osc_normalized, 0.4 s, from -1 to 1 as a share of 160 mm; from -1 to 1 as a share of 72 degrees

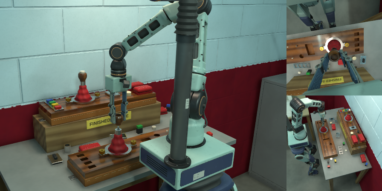R 321 124 224, 0 0 -100, -12 99 0, 42. Base. Camera -784 778 751, 77 -55 -32, -57 -82 3

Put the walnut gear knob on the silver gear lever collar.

[-0.001, 0.002, -0.090, 0.000, 0.000, 0.000, 0.50, 0.000, 0.000, 0.000]
